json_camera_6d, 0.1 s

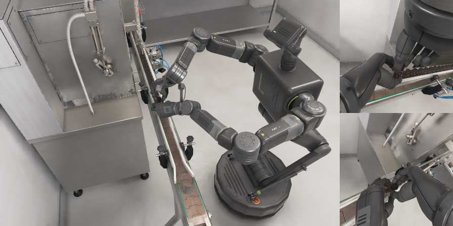R -52 -73 1277, 4 69 72, -77 -44 47, 20, tips 15 29 124, 24 64 125, 7 63 126, -10 40 66, -21 39 59. L -47 -43 1308, -19 -15 97, 97 -21 15, 25, tips 15 -30 124, 24 -70 125, 6 -70 125, -10 -43 56, -22 -42 51. Camera 1884, -4 -69 -72
{"right": {"position": [-0.052, -0.073, 1.277], "rotation": [-0.636, 0.576, -0.513, -0.770, -0.436, 0.465], "gripper": 0.020, "thumb": [0.015, 0.029, 0.124], "index": [0.024, 0.064, 0.125], "middle": [0.007, 0.063, 0.126], "ring": [-0.010, 0.040, 0.066], "little": [-0.021, 0.039, 0.059]}, "left": {"position": [-0.047, -0.043, 1.308], "rotation": [-0.184, -0.965, -0.186, 0.965, -0.213, 0.151], "gripper": 0.025, "thumb": [0.015, -0.030, 0.124], "index": [0.024, -0.070, 0.125], "middle": [0.006, -0.070, 0.125], "ring": [-0.010, -0.043, 0.056], "little": [-0.022, -0.042, 0.051]}}

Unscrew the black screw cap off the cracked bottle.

{"right": {"position": [-0.051, -0.073, 1.278], "rotation": [-0.309, 0.693, -0.651, -0.950, -0.198, 0.240], "gripper": 0.016, "thumb": [0.015, 0.032, 0.124], "index": [0.024, 0.061, 0.125], "middle": [0.007, 0.063, 0.125], "ring": [-0.010, 0.040, 0.065], "little": [-0.021, 0.039, 0.059]}, "left": {"position": [-0.046, -0.044, 1.308], "rotation": [-0.184, -0.965, -0.185, 0.965, -0.212, 0.151], "gripper": 0.010, "thumb": [0.019, -0.065, 0.108], "index": [0.021, -0.052, 0.120], "middle": [0.005, -0.053, 0.118], "ring": [-0.011, -0.043, 0.055], "little": [-0.021, -0.042, 0.051]}}
